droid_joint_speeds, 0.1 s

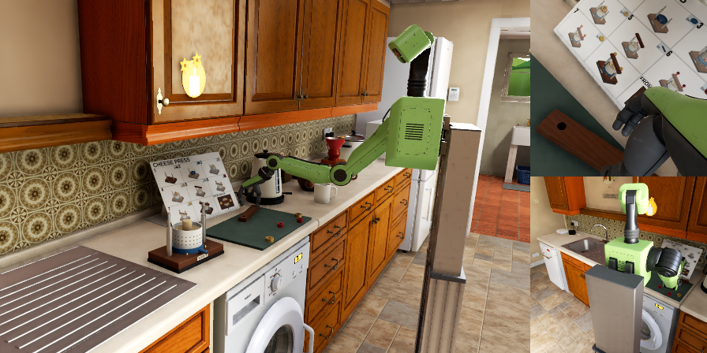R joints 38 -2 63 -64 -2, 689 -136 65, 0 0 -100, 100 5 0, 49, tips 15 15 124, 24 79 125, 6 79 125, -10 40 66. Torso joints 922. Base. Camera 86 1595 605, 29 -93 -22, -95 -30 4

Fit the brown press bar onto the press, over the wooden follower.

[-0.05, 0.00, 0.06, 0.04, 0.02, 0.48, 0.000, 0.000, 0.000, 0.000, 0.000, 0.000, 0.000, 0.000, 0.000, 0.000, 0.000, 0.000, -0.001, 0.000, 0.000, 0.00]
